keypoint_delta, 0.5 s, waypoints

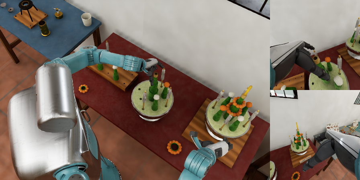R 310 981 352, -2 82 58, 100 0 4, 96, tips 15 -12 123, 21 106 124, 4 106 125. L 128 1144 776, 36 92 -16, -50 4 -86, 74, tips 22 14 122, 21 -109 123, 5 -40 64. Camera 1533, 1 86 51, 100 -1 0

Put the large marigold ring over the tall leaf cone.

R500500499t500500500 L551502433496493490511495470t500500500i500501500m500500500
